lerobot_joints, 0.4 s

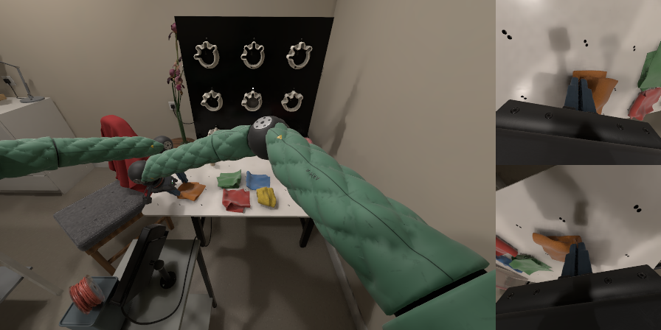R joints 92 -18 -115 69 -102 84 -89, 733 361 30, 36 -30 -88, 5 95 -30, 2. L joints 91 53 -112 89 -71 63 24, 826 355 26, -6 -30 -95, -6 -95 31, 4. Torso joints 644. Base. Head 2 36. Camera 153 12 638, 80 2 -60, 4 -100 1
{"right_j1.pos": 91.6, "right_j2.pos": -18.4, "right_j3.pos": -114.8, "right_j4.pos": 69.4, "right_j5.pos": -102.1, "right_j6.pos": 84.2, "right_j7.pos": -88.9, "right_grip.pos": 2, "left_j1.pos": 91.4, "left_j2.pos": 52.8, "left_j3.pos": -111.6, "left_j4.pos": 88.7, "left_j5.pos": -70.9, "left_j6.pos": 62.9, "left_j7.pos": 24.3, "left_grip.pos": 3, "t1.pos": 644.2, "forward.pos": 0.0, "left.pos": 0.0, "turn_left.pos": 0.0, "pan.pos": 2.0, "tilt.pos": 36.1}

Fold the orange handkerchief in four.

{"right_j1.pos": 89.8, "right_j2.pos": -19.9, "right_j3.pos": -114.2, "right_j4.pos": 66.4, "right_j5.pos": -103.4, "right_j6.pos": 87.0, "right_j7.pos": -91.0, "right_grip.pos": 0, "left_j1.pos": 89.6, "left_j2.pos": 53.7, "left_j3.pos": -109.7, "left_j4.pos": 87.7, "left_j5.pos": -69.4, "left_j6.pos": 62.8, "left_j7.pos": 21.8, "left_grip.pos": 3, "t1.pos": 644.2, "forward.pos": 0.0, "left.pos": 0.0, "turn_left.pos": 0.0, "pan.pos": 1.9, "tilt.pos": 36.0}
